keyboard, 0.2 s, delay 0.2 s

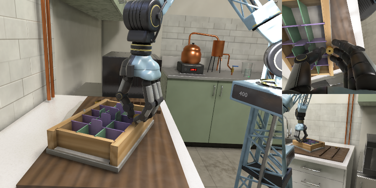R 2 221 588, 0 100 1, 90 0 -44, 22, tips 0 -22 175, 30 17 177, 0 24 178, -30 14 176. Camera 331, 2 26 96, 100 -6 0

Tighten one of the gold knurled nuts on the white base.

> w1 e21 x15
